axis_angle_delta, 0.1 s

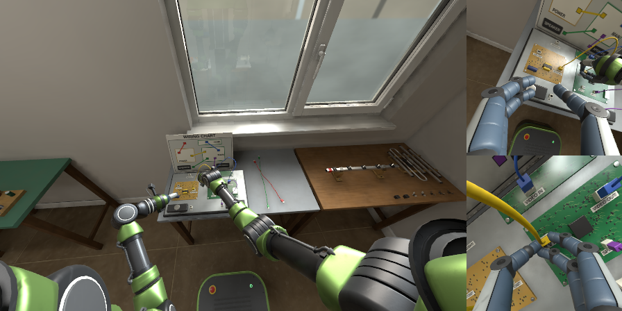R 646 101 814, 30 -11 -95, -50 -86 -6, 0, tips 0 -11 145, 12 13 146, -12 -5 141. L 499 284 955, 62 -6 -79, 21 -95 23, 28, tips 0 23 145, 12 -22 147, -12 -22 147. Base. Camera 110 -4 1668, 67 -5 -74, -7 -100 0

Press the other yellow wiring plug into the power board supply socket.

right position: 0.0 -0.1 0.1; rotation: -0.31 0.95 -0.08 0.5; thumb: 0.0 -0.2 0.0; index: 0.0 0.2 0.0; middle: 0.0 0.2 0.0
left position: 0.1 0.0 0.0; thumb: 0.0 0.0 0.0; index: 0.0 0.0 0.0; middle: 0.0 0.0 0.0
base: 0.0 0.0 0.0
